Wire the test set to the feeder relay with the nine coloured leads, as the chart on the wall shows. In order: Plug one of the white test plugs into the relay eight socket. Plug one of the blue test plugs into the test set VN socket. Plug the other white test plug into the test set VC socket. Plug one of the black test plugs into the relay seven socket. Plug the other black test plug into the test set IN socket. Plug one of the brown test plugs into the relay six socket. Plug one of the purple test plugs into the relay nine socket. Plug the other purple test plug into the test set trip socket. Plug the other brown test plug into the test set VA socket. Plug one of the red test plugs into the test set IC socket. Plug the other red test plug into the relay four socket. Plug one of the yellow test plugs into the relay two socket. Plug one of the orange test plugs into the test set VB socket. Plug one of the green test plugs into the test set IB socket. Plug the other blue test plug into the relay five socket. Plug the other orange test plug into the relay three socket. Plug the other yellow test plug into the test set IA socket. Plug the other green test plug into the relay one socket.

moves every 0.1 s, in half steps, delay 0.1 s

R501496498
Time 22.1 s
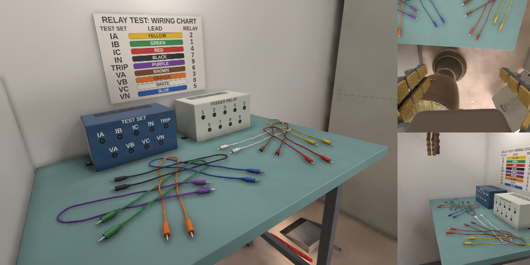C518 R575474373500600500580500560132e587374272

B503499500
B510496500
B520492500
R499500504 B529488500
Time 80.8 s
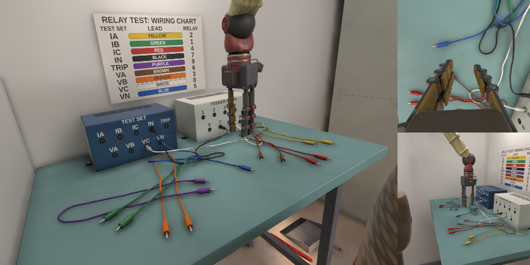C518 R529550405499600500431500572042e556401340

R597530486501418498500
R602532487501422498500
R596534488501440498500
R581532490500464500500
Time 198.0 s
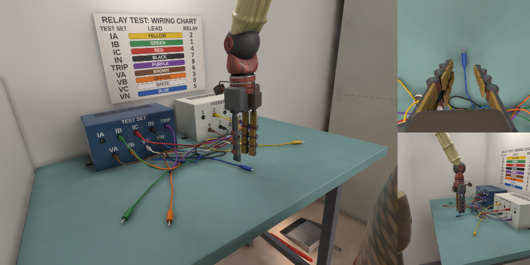C518 R526562390500600500427500431042e552405338

R500528500
R502516499
R503510497
R501504498
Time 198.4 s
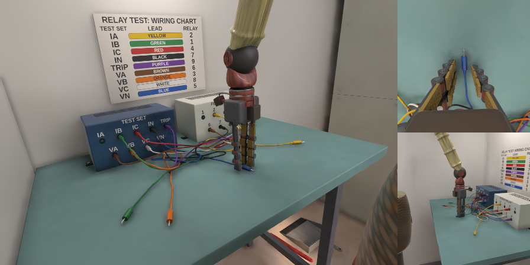C518 R526570391500600500427500432027e550409342

R501502498
hold
hold
R500500500500500500490
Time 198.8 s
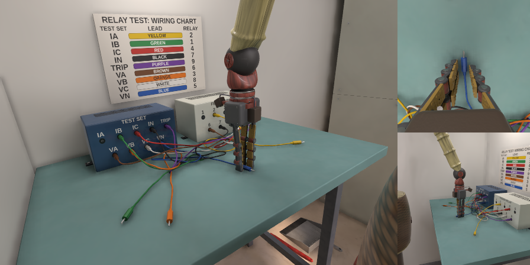C518 R526570390500600500427500432022e550410343

R500500500500500500490
R500500500500500500490
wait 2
R502500499500500500492
R502498499500500500494
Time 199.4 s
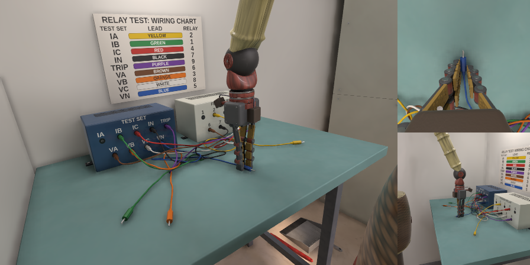C518 R525571390500600500427500432012e550410343

R502498499500500500494
R502498499500500500494
hold
hold
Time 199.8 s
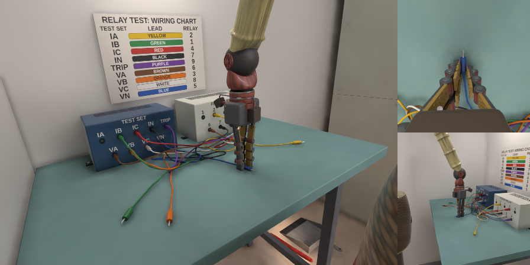C518 R525571390500600500427500432011e550410343

hold
R504478501500498500500
R506454508500494500500
R513430528502474501500
R523426545500454500500
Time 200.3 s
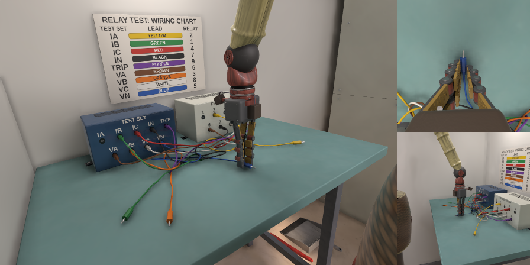C518 R526569391500600500428500431011e551408341

R527434555498436499500
R529450557498428499500
R527462555500422500500
R525466554500422500500
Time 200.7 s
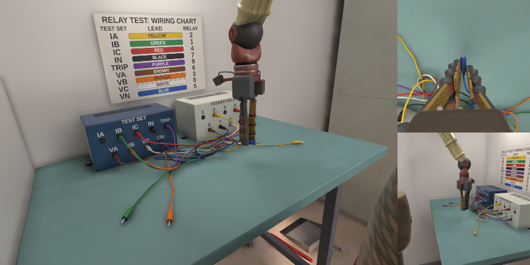C518 R531555401500600500460500408011e557403340

R525466554502422501500
R525468554502422501500
R527470555502422501500
R527472556500422500500
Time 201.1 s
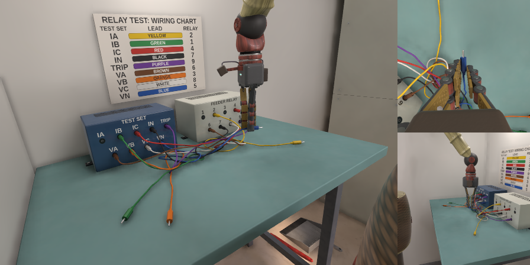C518 R536549412499600500513500401011e560402343

R526474558500422500500
R526476558500422500500
R526478558502422499500
R524480558502422499500
